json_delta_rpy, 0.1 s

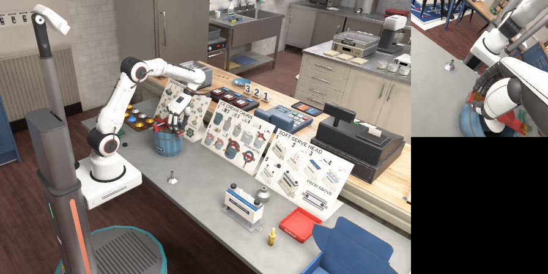R 513 -5 197, 0 1 -100, -100 -1 0, 23, tips 20 45 176, 34 90 178, 8 90 177, -14 61 79, -31 59 72. Base. Camera -504 -1229 1133, 60 60 -53, 72 -69 4

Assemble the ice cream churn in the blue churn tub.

{"arm": {"position": {"x": -0.4, "y": 0.0, "z": -0.5}, "rotation": {"roll": 0.3, "pitch": 0.0, "yaw": 12.2}, "grip": 0.19}}
